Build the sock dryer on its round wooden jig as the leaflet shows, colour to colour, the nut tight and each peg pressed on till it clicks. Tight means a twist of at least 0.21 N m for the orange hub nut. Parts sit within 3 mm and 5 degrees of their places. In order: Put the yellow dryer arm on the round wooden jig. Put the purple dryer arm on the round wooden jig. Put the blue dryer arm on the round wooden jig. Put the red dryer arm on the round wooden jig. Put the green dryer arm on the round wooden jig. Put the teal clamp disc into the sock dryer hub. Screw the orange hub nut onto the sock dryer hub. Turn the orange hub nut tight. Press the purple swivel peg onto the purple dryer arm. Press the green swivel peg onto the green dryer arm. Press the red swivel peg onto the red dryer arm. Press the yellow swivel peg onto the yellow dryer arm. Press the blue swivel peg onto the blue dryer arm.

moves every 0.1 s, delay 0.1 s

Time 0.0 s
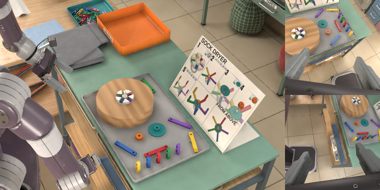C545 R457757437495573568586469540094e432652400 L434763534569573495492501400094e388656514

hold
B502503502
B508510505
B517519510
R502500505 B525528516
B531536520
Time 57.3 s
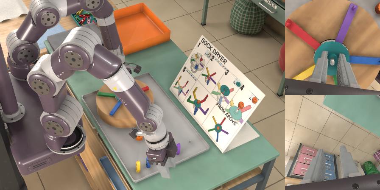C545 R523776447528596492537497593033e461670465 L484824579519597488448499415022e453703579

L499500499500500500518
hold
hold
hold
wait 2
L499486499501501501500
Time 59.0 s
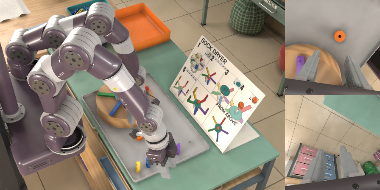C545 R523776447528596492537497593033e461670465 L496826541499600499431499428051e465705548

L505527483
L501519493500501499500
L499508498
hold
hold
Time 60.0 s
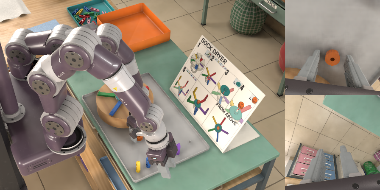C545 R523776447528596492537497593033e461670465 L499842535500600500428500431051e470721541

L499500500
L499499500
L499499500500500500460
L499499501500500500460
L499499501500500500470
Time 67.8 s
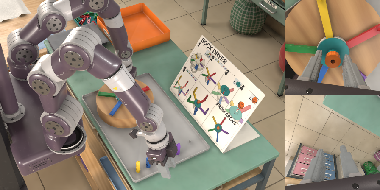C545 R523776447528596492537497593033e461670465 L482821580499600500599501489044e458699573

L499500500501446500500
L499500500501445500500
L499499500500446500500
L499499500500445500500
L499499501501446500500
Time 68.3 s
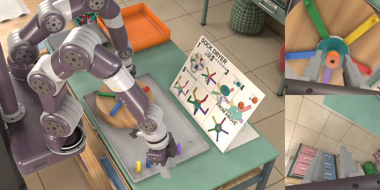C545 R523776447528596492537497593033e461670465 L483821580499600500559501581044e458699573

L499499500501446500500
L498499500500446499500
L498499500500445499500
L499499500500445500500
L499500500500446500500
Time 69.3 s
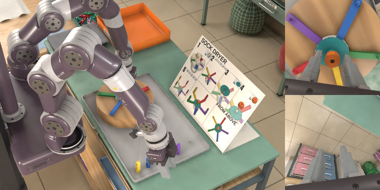C545 R523776447528596492537497593033e461670465 L482821580499600500401499511044e457700573

L499499500500446500500
L499500500501446500500
L498500500501445499500
L498499500501446499500
Re500501500 L499499501500445500500e503498501
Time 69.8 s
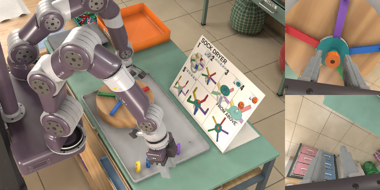C545 R523776447528596492537497593033e461670465 L482821580500600500441500420044e457700573

L499499501500449500500
L499500500500469500500
L499500500500490500460
L498499500500499500460
L498499500500501500460
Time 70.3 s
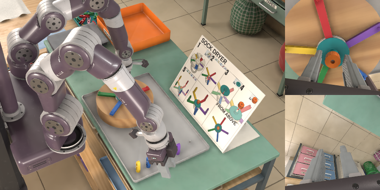C545 R523776447528596492537497593033e461670465 L483821580500600500507500400041e458699573

L499499500500501500490
L499499500500504500490
L499499500500523500490
L498499500500544500500
L498499500500552500500
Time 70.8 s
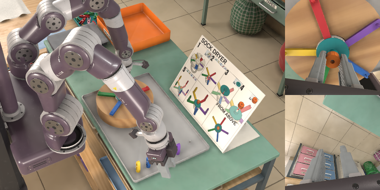C545 R523776447528596492537497593033e461670465 L483821580499600500491500400028e458699573

L499499500499553500500
L499499500499555500500
L498499500499554500500
L499499500499554500500
L499499500499554500500
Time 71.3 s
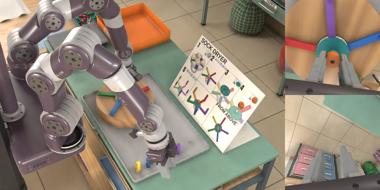C545 R523776447528596492537497593033e461670465 L483821580500600500410500456028e458699573

L499499500499553500500
L498499500499554500500
L498499500500555500500
L499499500500554501500
L499499500500554501500
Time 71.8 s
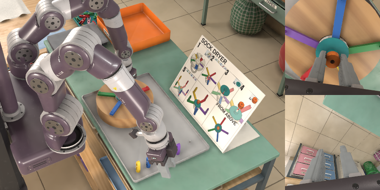C545 R523776447528596492537497593033e461670465 L482821580500600500417500555028e458699573

L498499500500554500500
L498499500499555500500
L498499500499554501500
L498499500500554500500
L498499500500555500500
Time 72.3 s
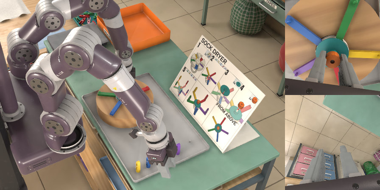C545 R523776447528596492537497593033e461670465 L483821580500600500505500600028e458700573

L499499500500555501500
L499499500500554501500
L498499500500553500500
L498499500499555500500
L498499500499555500500
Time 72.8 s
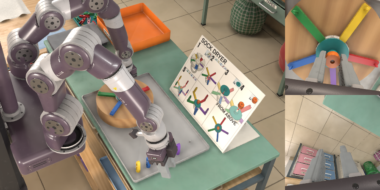C545 R523776447528596492537497593033e461670465 L483821580500600500589500546028e458700573

L498499500500554500500
L499499500500554500500
L499499500500555500500
L499499500499554500500
L499499500499550500500
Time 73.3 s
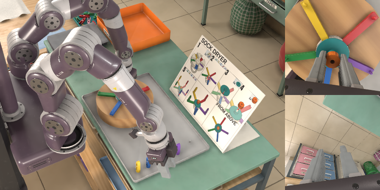C545 R523776447528596492537497593033e461670465 L483821580500600500584500446028e457700573

L498499500500531500500
L498499500500510500500
hold
L499499500500500500500
L499499500500500500515
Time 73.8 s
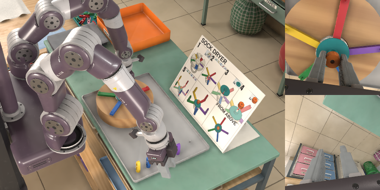C545 R523776447528596492537497593033e461670465 L483821580500600500549500413028e457700573

hold
hold
hold
L499499500500496500500
L498499500500477500500
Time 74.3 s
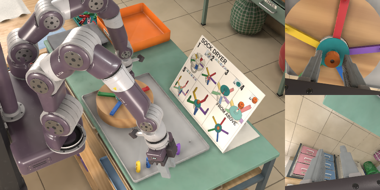C545 R523776447528596492537497593033e461670465 L483821580500600500549500413043e457700573

L498499501500456500500
L499500501501448500500
L499500500501446500500
L499499500500445500500
L499499500500445500500
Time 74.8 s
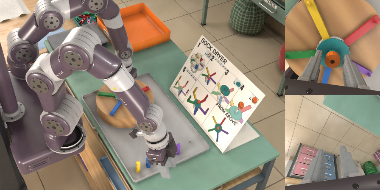C545 R523776447528596492537497593033e461670465 L482821580499600500596501471043e457700573

L499499500501446500500
L499499500501447500500
L499499500500447500500
L499500500500445500500
L498500500501445500500
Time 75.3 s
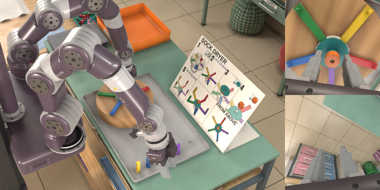C545 R523776447528596492537497593033e461670465 L483821580499600500573500568043e457700573

L498499500501446500500
L499499500500447500500
L499499500500445500500
L499499500500446500500
L499499500501446499500
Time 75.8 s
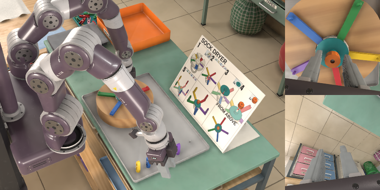C545 R523776447528596492537497593033e461670465 L482821580499600500477500597043e457700573

L499499500501446500500
L498499500500445500500
L498500500500446500500
L499500500500446500500
L499499500501446499500
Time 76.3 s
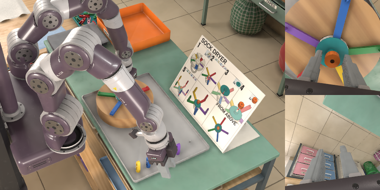C545 R523776447528596492537497593033e461670465 L482821580499600500404499529043e457700573

L499499501501445499500
L499499500500446500500
L499499500500447500500
L499499500501446500500
L499499500501446500500
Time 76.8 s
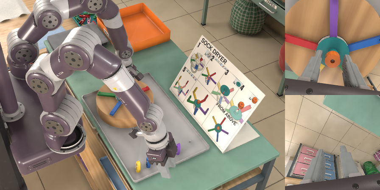C545 R523776447528596492537497593033e461670465 L482821580499600500426499432043e456700573

Re500501500 L499500500500446499500e503499501
L499500500500450499500
L499499500500468500500
L499499500500490500460
L499499500501499500460
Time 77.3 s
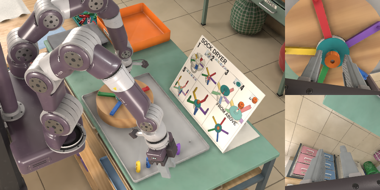C545 R523776447528596492537497593033e461670465 L482821580500600499507499400043e457700573

L498499500501501500460
L498499500500501500490
L499499500500504500490
L499499500500523500490
L498500500499544500500
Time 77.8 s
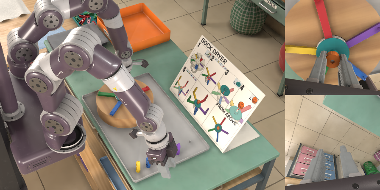C545 R523776447528596492537497593033e461670465 L483821580500600500506500400027e457700573

L498500500499553500500
L499499500500554500500
L499499500500554500500
L499499501499554500500
L499499501499553500500
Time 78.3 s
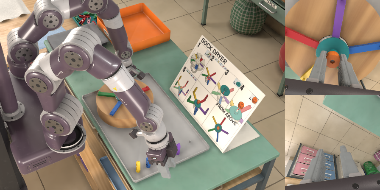C545 R523776447528596492537497593033e461670465 L483821580500600500421500438027e457700573

L499499500500554500500
L499500500500554500500
L499499500499554500500
L499499500499555500500
L499500500499555501500
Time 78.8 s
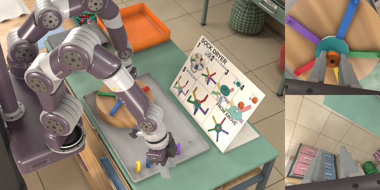C545 R523776447528596492537497593033e461670465 L483821580500600500407500536027e457700573

L499500500500554500500
L498500500500554500500
L498500500499554501500
L499500500499555501500
L499500500500554500500
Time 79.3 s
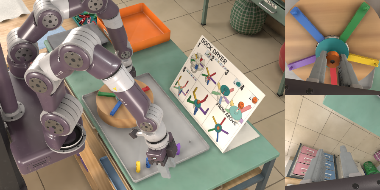C545 R523776447528596492537497593033e461670465 L483821580500600500485500599027e457700573

L498500500500555500500
L498500500500555501500
L499500500500554501500
L498500500500554500500
L498500500499554500500
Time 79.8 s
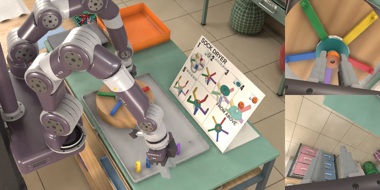C545 R523776447528596492537497593033e461670465 L483821580499600500578500562027e457700573

L498500500500555501500
L498500500500555500500
L498500500500555500500
L498500500500554500500
L498499500500554501500
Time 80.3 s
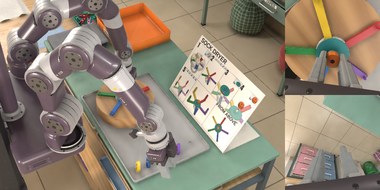C545 R523776447528596492537497593033e461670465 L483821580500600500593500464027e457700573

L499499500500550501500
L498500500500531500500
L498500500500511500500
hold
hold
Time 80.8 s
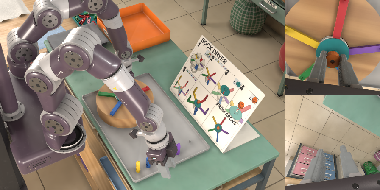C545 R523776447528596492537497593033e461670465 L483822580500600500548500412027e457700573

L499499501500500500517
hold
L499499500
hold
L499500500500487500500
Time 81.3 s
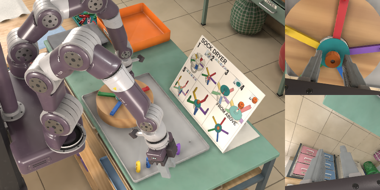C545 R523776447528596492537497593033e461670465 L483821580500600500548500412044e457700573

L499500500500465500500
L499499500500451500500
L499499501501446500500
L498499501501445500500
L499499500500446500500
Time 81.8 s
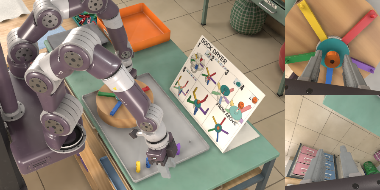C545 R523776447528596492537497593033e461670465 L483822580500600500592500461044e457700573

L499499500500446500500
L499499500501445500500
L499499500501446500500
L499499500500446500500
L499499500500445500500
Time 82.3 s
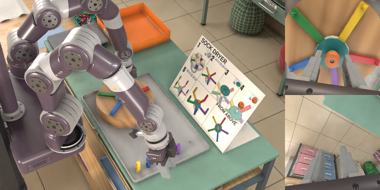C545 R523776447528596492537497593033e461670465 L483821580500600501580500559044e457700572

L499500500500445500500
L498500500500446500500
L498499500500446500500
L499499500501445500500
L499499500501446500500
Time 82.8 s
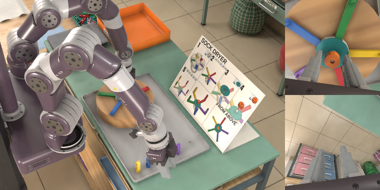C545 R523776447528596492537497593033e461670465 L482822580499600500488500599044e456701573

L499499500500445500500
L499499500500445499500
L499500500500446500500
L499499500500446500500
L499499501501445500500
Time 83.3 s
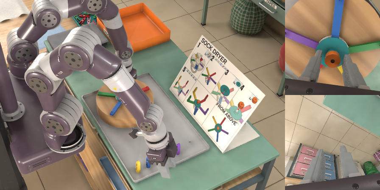C545 R523776447528596492537497593033e461670465 L483822580499600500408499540044e456701573

L499499500501446500500
L498500500500446499500
L499500500500446499500
L499499500500445500500
L499499500501445500500
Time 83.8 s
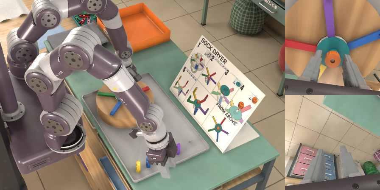C545 R523776447528596492537497593033e461670465 L483822580500600499420500441044e456701573

L499499500501445500500
L499499500500446500500
L499499500500458500500
L499499500501480500500
L499499500501495500460
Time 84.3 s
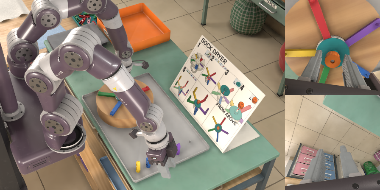C545 R523776447528596492537497593033e461670465 L483821580500600499504499400044e456701573

L499500500500500500460
L498500500500501500460
L498500501500501500490
L498500501499513500490
L498500500499535500490
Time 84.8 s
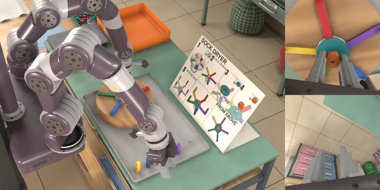C545 R523776447528596492537497593033e461670465 L483821580499600500508500400028e456701572

L498500500500550500500
L499500500499554500500
L499500500499554500500
L498500500499554500500
L498500501499555500500
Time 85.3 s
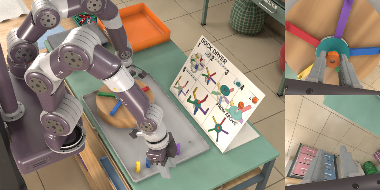C545 R523776447528596492537497593033e461670465 L483821580500600500429500429028e456701572

L499500501499554501500
L499500500499554501500
L498500500499554500500
L498500501499555500500
L498500500500554501500
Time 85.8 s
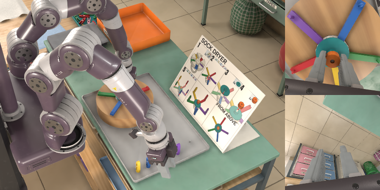C545 R523776447528596492537497593033e461670465 L483821580500600500403500526028e456701573

L499500500500554501500
L499500500500555501500
L499500500500554501500
L499500500500554500500
L498500500499555500500
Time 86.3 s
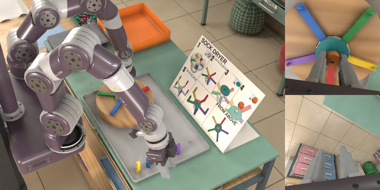C545 R523776447528596492537497593033e461670465 L483821580499600500474500596028e456701572

L499500500500554501500
L499500500500554501500
L499500500500555500500
L499500500500555500500
L499500500500555500500
